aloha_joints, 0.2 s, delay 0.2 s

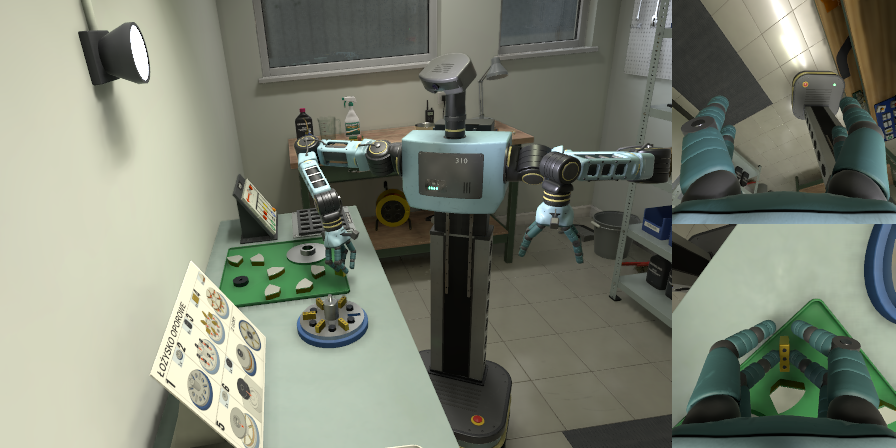R joints 60 98 -80 138 -94 65 -129, 307 -293 60, 4 20 -98, 98 -21 -1, 15, tips 19 -16 131, 19 15 131, -19 12 129, -19 -11 129. L joints 139 86 -124 135 -77 98 -41, 330 300 208, 0 0 -100, 0 -100 0, 112, tips 19 66 131, 19 -66 131, -19 -66 131, -19 66 131. Torso joints 727. Base. Camera 1500 289 783, -82 -41 -40, -41 91 -8
[2.427, 1.497, -2.164, 2.351, -1.345, 1.717, -0.719, 1.00, 0.019, 0.066, 0.131, 0.019, -0.066, 0.131, -0.019, -0.066, 0.131, -0.019, 0.066, 0.131, 1.053, 1.714, -1.398, 2.413, -1.644, 1.130, -2.245, 0.13, 0.019, -0.016, 0.131, 0.019, 0.015, 0.131, -0.019, 0.012, 0.129, -0.019, -0.011, 0.129, 0.727, 0.000, 0.000, 0.000]

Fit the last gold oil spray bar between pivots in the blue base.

[2.426, 1.494, -2.165, 2.347, -1.345, 1.715, -0.720, 1.00, 0.019, 0.066, 0.131, 0.019, -0.066, 0.131, -0.019, -0.066, 0.131, -0.019, 0.066, 0.131, 1.153, 1.485, -1.247, 2.268, -1.480, 1.350, -2.367, 0.13, 0.019, -0.016, 0.131, 0.019, 0.015, 0.131, -0.019, -0.001, 0.123, -0.019, 0.002, 0.123, 0.727, 0.000, 0.000, 0.000]
